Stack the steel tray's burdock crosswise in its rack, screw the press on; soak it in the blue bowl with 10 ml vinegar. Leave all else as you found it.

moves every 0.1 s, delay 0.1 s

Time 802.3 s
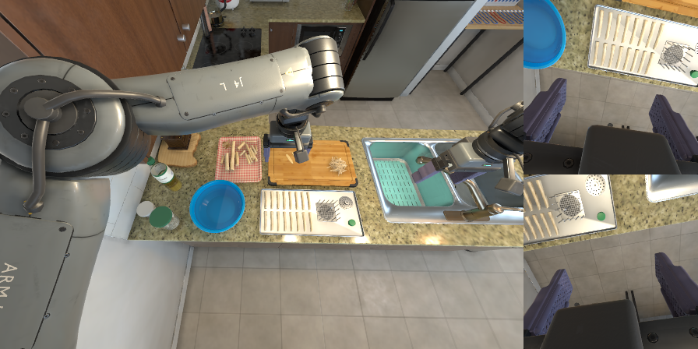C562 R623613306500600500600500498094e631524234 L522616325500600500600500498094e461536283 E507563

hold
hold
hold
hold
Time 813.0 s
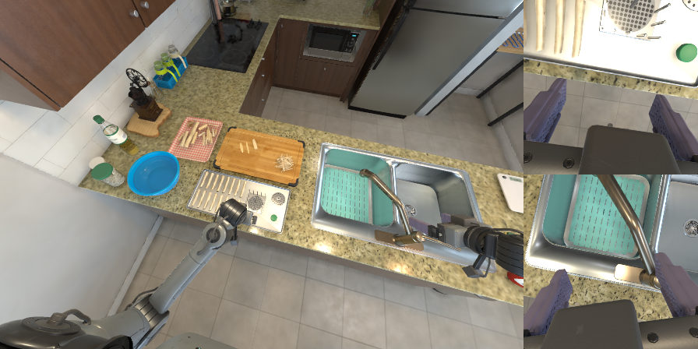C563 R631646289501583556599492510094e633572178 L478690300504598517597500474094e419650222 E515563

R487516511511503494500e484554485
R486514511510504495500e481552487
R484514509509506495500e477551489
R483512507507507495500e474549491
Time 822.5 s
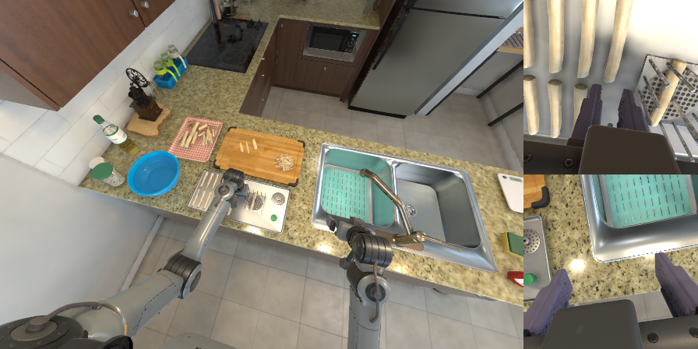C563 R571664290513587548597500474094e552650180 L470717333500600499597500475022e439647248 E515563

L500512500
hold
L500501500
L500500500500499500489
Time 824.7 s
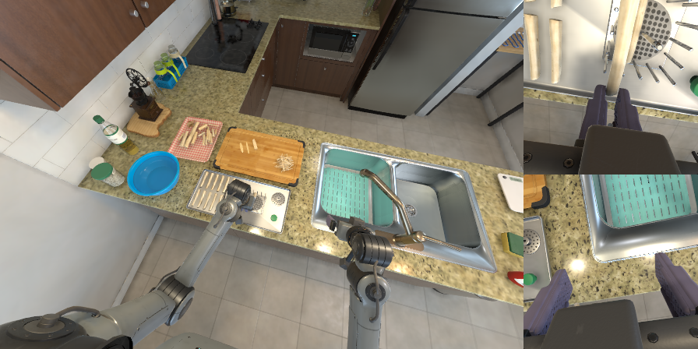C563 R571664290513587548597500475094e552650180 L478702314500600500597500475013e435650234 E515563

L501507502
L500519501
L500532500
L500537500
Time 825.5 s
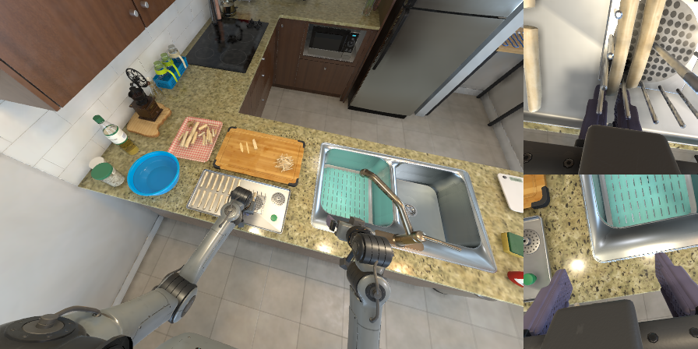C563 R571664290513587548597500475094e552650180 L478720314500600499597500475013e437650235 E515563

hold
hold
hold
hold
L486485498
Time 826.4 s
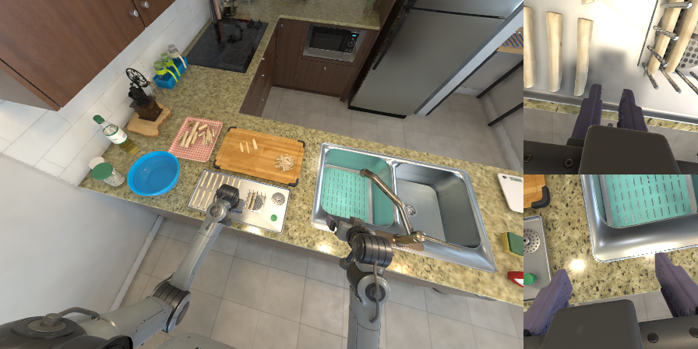C563 R571664290513587548597500475094e552650180 L463713314500600500597499475022e433651230 E515563

hold
hold
L500500500
hold
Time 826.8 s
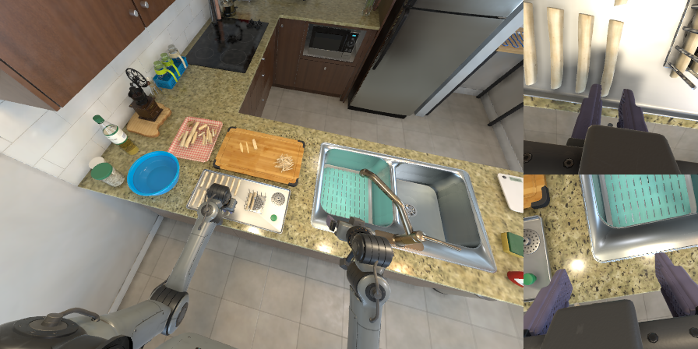C563 R571664290513587548597500475094e552650180 L458712315501600500597499474022e432651228 E515563

hold
hold
L499514501
L498527501
L498522500
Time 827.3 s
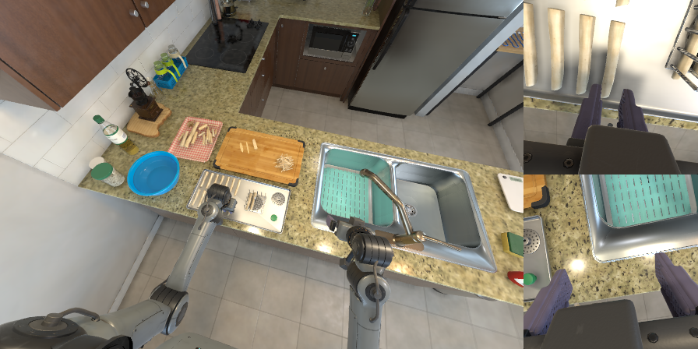C563 R571664290513587548597500475094e552650180 L457715315500600500597500474022e432651229 E515563

L499511500
L500505501
hold
hold
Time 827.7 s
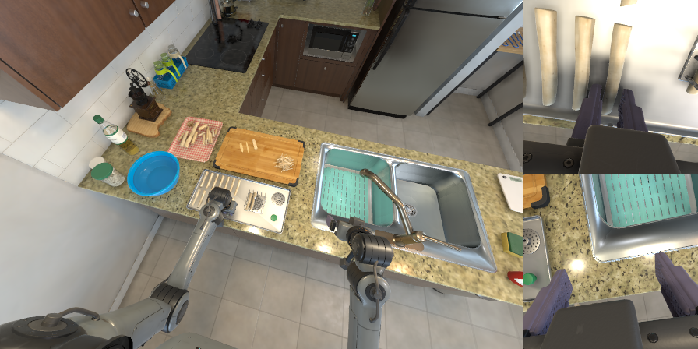C563 R571664290513587548597500475094e552650180 L457722315500600500597499474022e432651230 E515563

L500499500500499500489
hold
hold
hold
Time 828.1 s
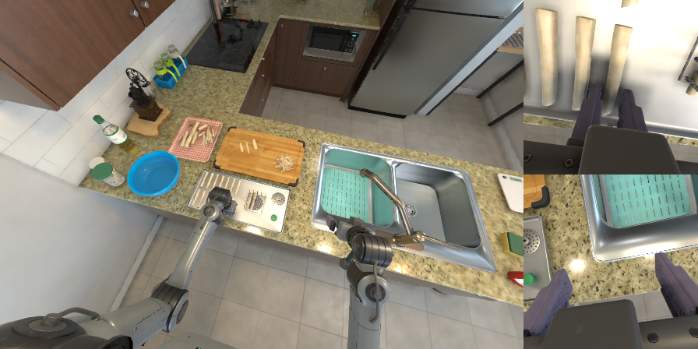C563 R571664290513587548597500475094e552650180 L457721315500600500597500475022e432651230 E515563

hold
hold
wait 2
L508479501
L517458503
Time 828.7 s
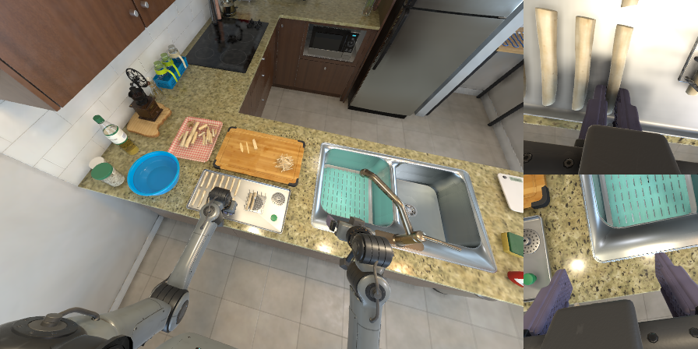C563 R571664290513587548597500475094e552650180 L457721315500600500597499475013e432651229 E515563

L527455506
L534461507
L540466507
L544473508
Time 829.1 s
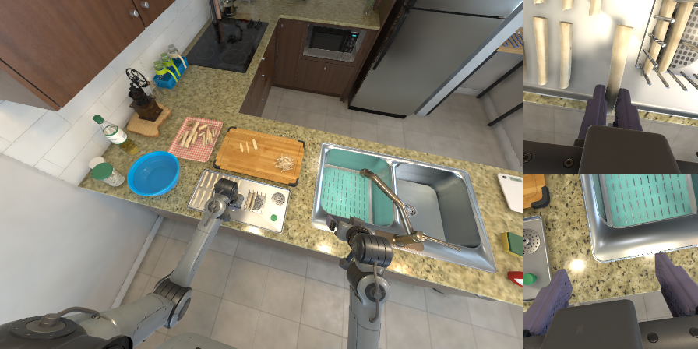C563 R571664290513587548597500474094e552650180 L468703317500600500597500475014e434650233 E515563

L548487508500500500500
L548499508
L530502505
hold
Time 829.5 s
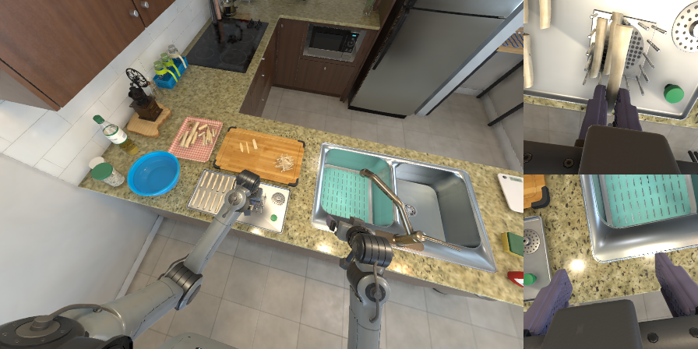C563 R571664290513587548597500474094e552650180 L488697321500600500597500475013e441648244 E515563

L499501500
hold
hold
L500502499
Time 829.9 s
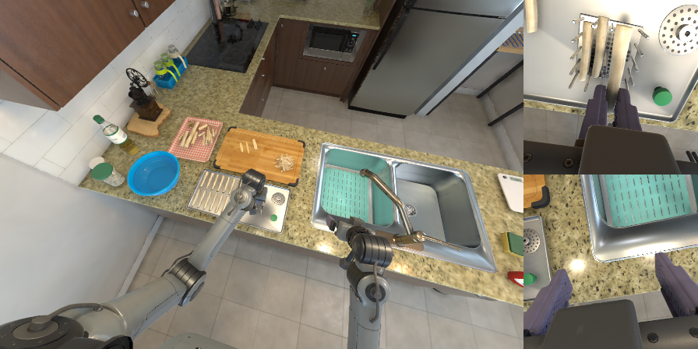C563 R571664290513587548597500474094e552650180 L491697321500600500597500475013e442648245 E515563

L500507498
L500517499
L500526500
L500530500
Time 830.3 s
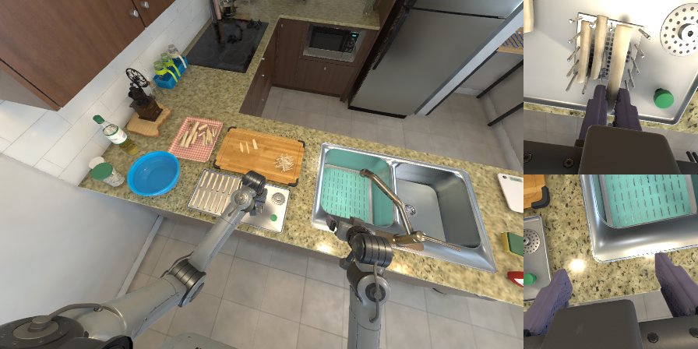C563 R571664290513587548597500475094e552650180 L491701321500600500597500475013e442648244 E515563

L500530499
L500530499
L500528500500500500505
L500517501
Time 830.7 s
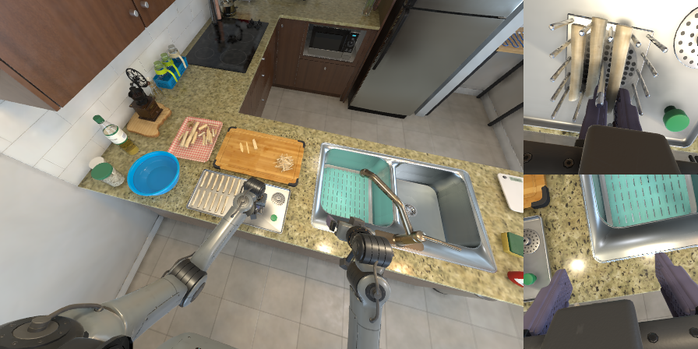C563 R571664290513587548597500474094e552650180 L491714321500600500597500475013e443648245 E515563

hold
L500500500
hold
hold
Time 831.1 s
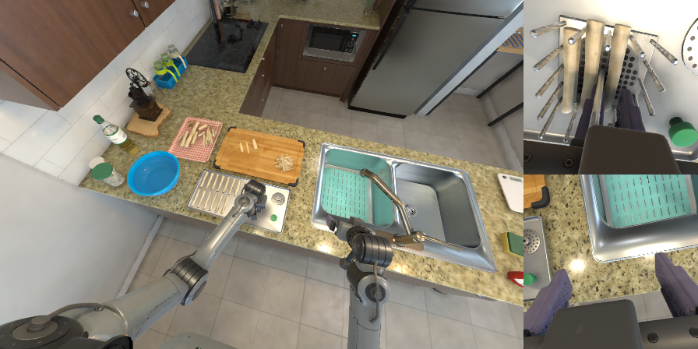C563 R571664290513587548597500475094e552650180 L491719321500600500597500475018e444647245 E515563

L500476500
L499453501
L496449503
L490456505
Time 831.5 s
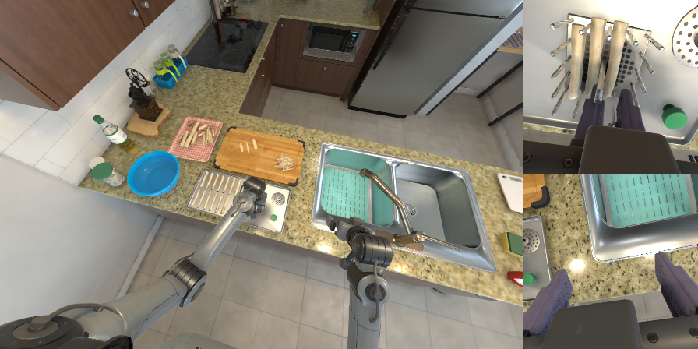C563 R571664290513587548597500475094e552650180 L491709321500600500597500475018e443648244 E515563

L474477512
L458500520
L452512522
L455517522500501500504
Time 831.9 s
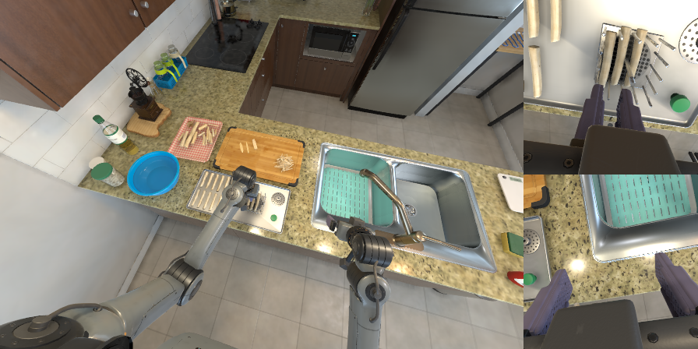C563 R571664290513587548597500475094e552650180 L480698326500600500597500475018e440648245 E515563

L464529518
L475537512
L487526506
hold
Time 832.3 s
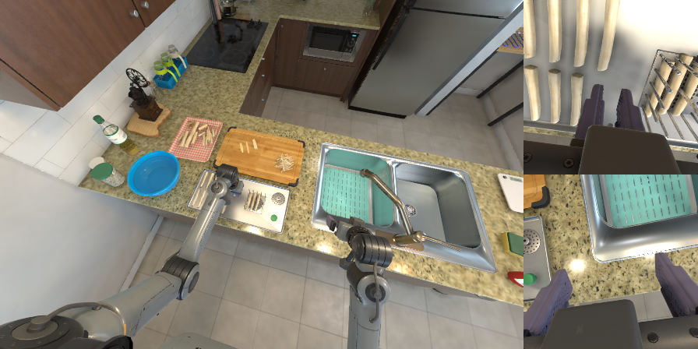C563 R571664290513587548597500475094e552650180 L464710334500600499597499474020e438647248 E515563

hold
hold
hold
hold
L499515500
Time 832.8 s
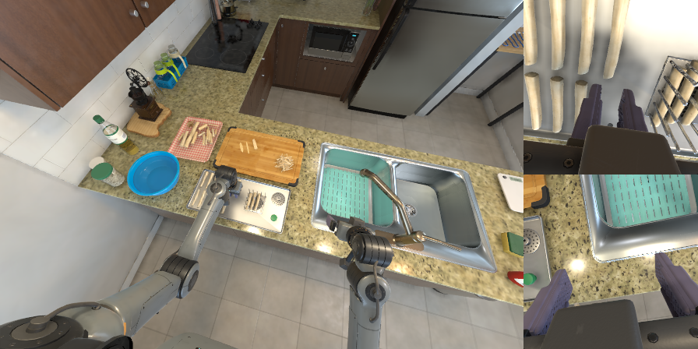C563 R571664290513587548597500475094e552650180 L463712335500600500597500474022e437647248 E515563

L497529500500499500500
L498524500
L500512501
hold
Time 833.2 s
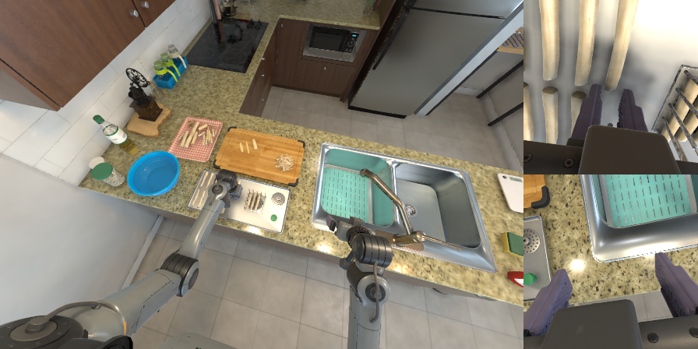C563 R571664290513587548597500474094e552650180 L462721334500600499597500475022e437647250 E515563

L500501500
L500500500500500500489
hold
hold
hold
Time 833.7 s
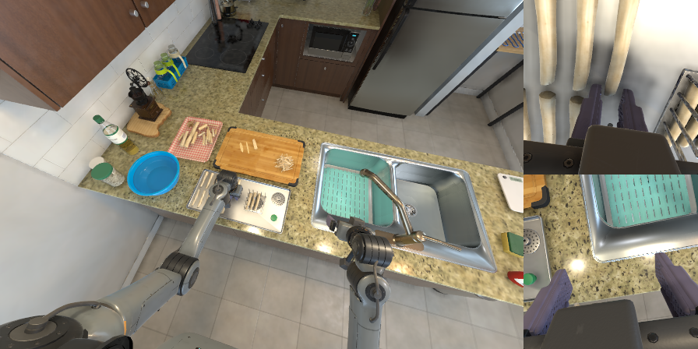C563 R571664290513587548597500475094e552650180 L462722335500600500597500475022e437647250 E515563

hold
hold
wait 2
L508478494502500500500
L517458487503500499500
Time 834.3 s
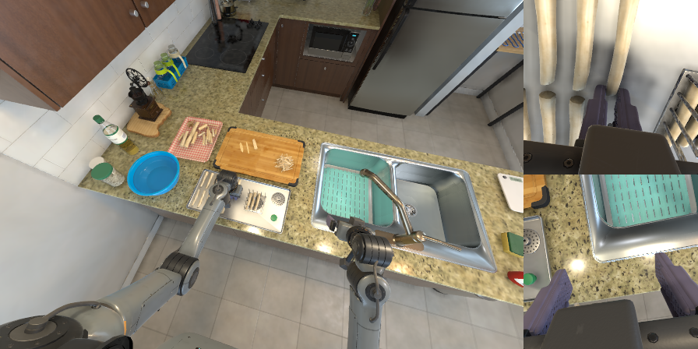C563 R571664290513587548597500475094e552650180 L462721334500600500597500475013e437647250 E515563

L527456480504500499500
L533462475506500499500
L538469471505500499500
L541476468502500499500
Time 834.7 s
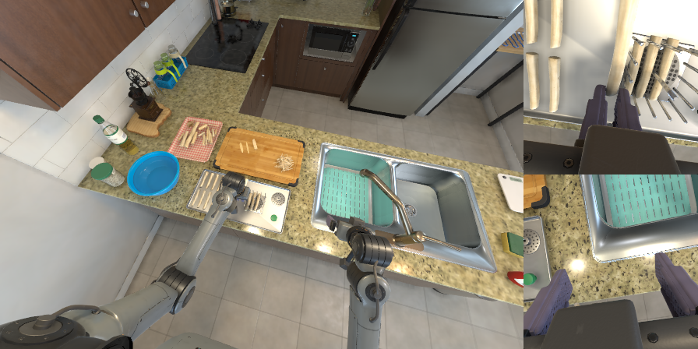C563 R571664290513587548597500475094e552650180 L475702325502600508597500475013e436649240 E515563

L543486465496500500500
L541497464491500502500
L526500478493500502500
L508500493
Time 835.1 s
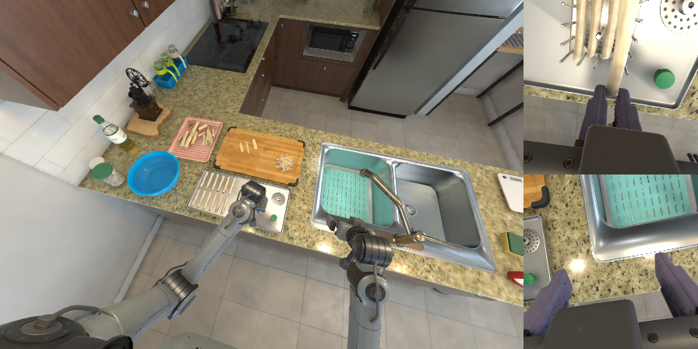C563 R571664290513587548597500474094e552650180 L493697310500600502597500475013e437650238 E515563

hold
hold
L500502500
L500507501
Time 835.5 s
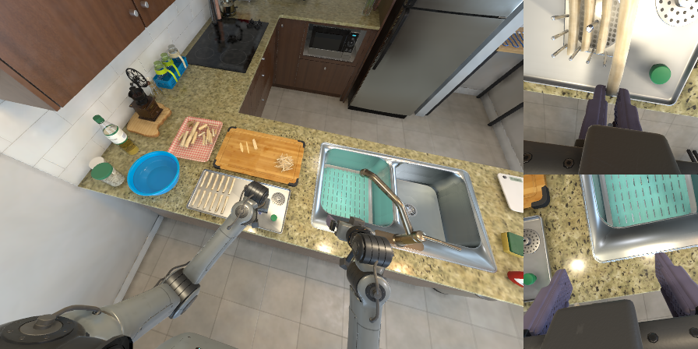C563 R571664290513587548597500474094e552650180 L493698310500600500597500475013e438650238 E515563

L500518500
L500527500
L499532500
L500532500
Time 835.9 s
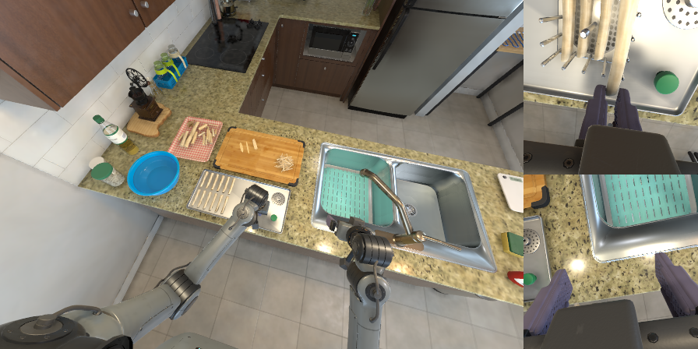C563 R571664290513587548597500474094e552650180 L493707310500600500597500475013e439650237 E515563

L500531500
L500529500500500500505
L500518500
hold
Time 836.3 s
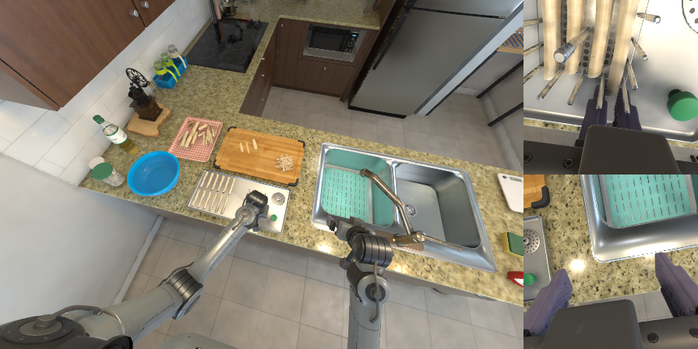C563 R571664290513587548597500474094e552650180 L493720310500600500597500475013e441649238 E515563

hold
hold
hold
L494477496
L486457493
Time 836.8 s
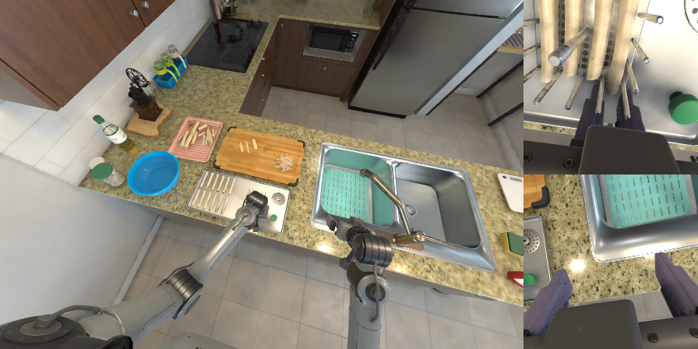C563 R571664290513587548597500475094e552650180 L493720310500600500597500475018e441649238 E515563

L466471500
L448495509499500500504
L439506513
L439506514
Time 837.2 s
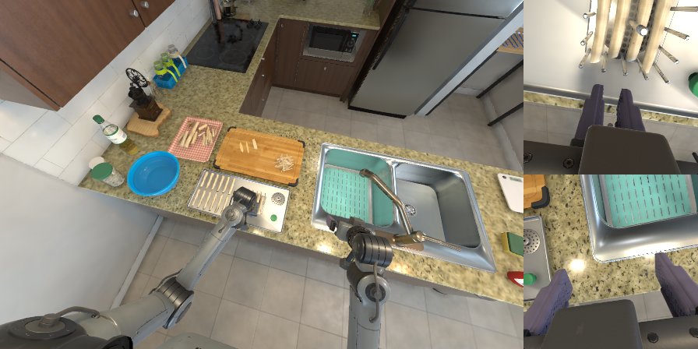C563 R571664290513587548597500475094e552650180 L479709310500600500597500475018e434651232 E515563

L440506514
L444506513
L466504508
L489501503
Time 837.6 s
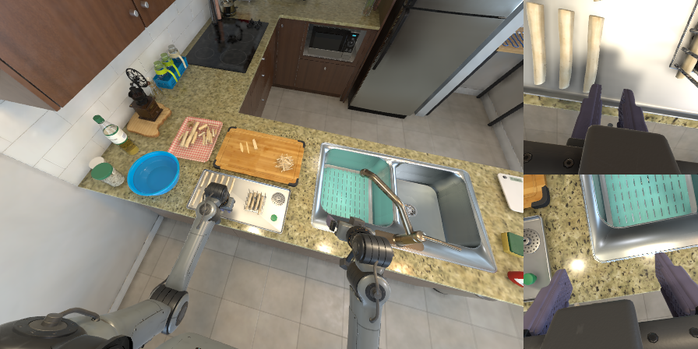C563 R571664290513587548597500475094e552650180 L452712316501600500597499475022e432651228 E515563

hold
L500500500
L500503500
L499515500
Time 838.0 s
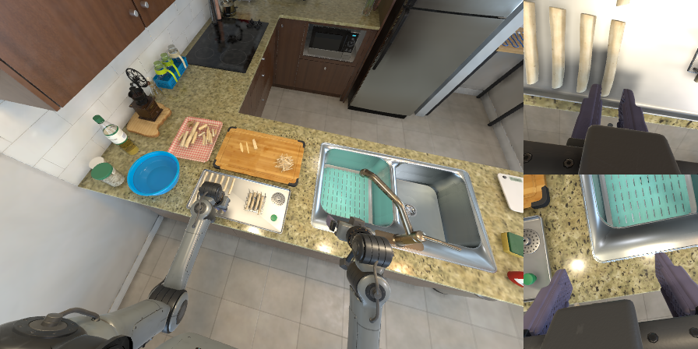C563 R571664290513587548597500475094e552650180 L450712317500600500597500475022e431651229 E515563

L498527501
L498523501
L500512500
hold
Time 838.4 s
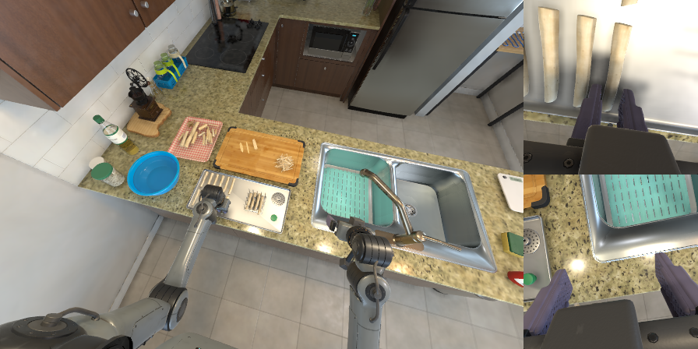C563 R571664290513587548597500475094e552650180 L449721317500600499597500475022e431651230 E515563

L500501500
L500500500501500500489
hold
L500500500
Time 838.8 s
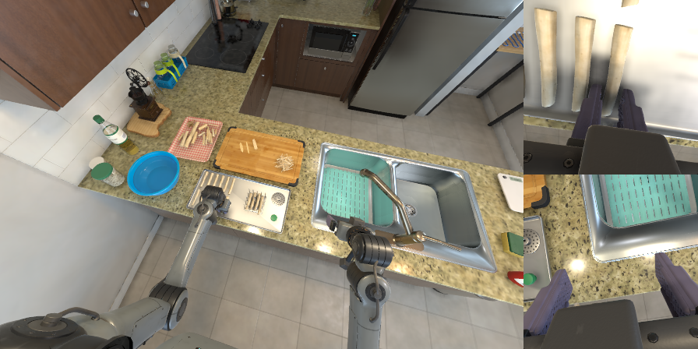C563 R571664290513587548597500475094e552650180 L449722317500600500597500475022e431651230 E515563

hold
hold
hold
hold
hold
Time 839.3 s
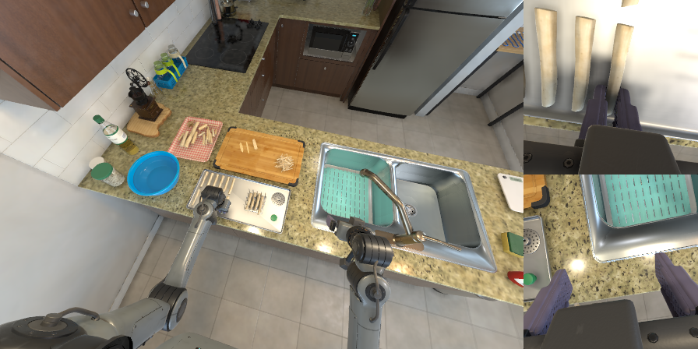C563 R571664290513587548597500475094e552650180 L449722317500600500597500475013e431651230 E515563

L507478502500508500500
L515456506500518500500
L523452510500529500500
L530458512499538500500
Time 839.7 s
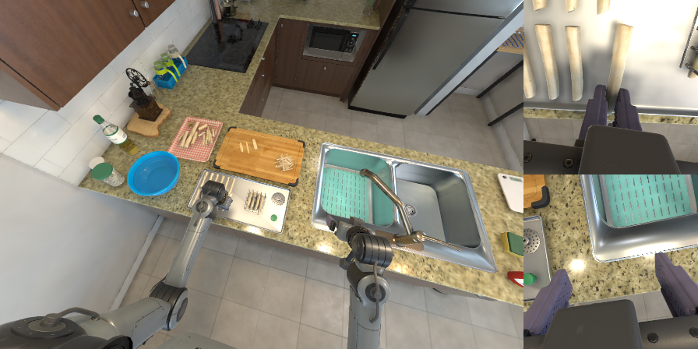C563 R571664290513587548597500475094e552650180 L453710319500600501590500457013e431651230 E515563

L535468513499544500500
L537478514500546500500
L537489513500547500500
L537497514500547500500
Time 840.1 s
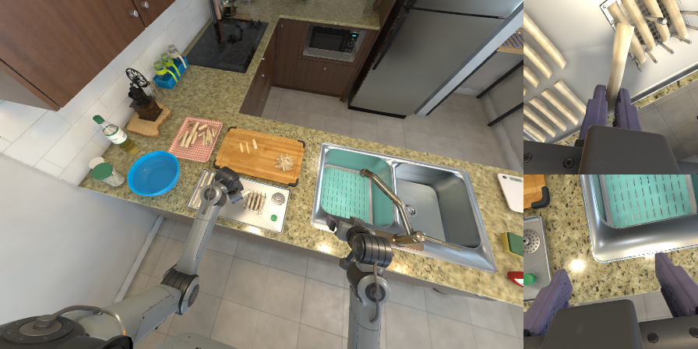C563 R571664290513587548597500474094e552650180 L469697325500600500543500410013e439649239 E515563

L537501514500547500500
L534502513500544500500
L521501508500527499500
L507500503
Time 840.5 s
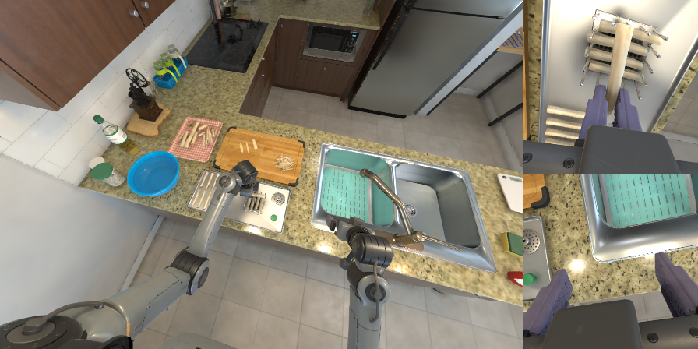C563 R571664290513587548597500474094e552650180 L484697331500600500477500403013e445646251 E515563

L500501500500501500500
hold
hold
hold
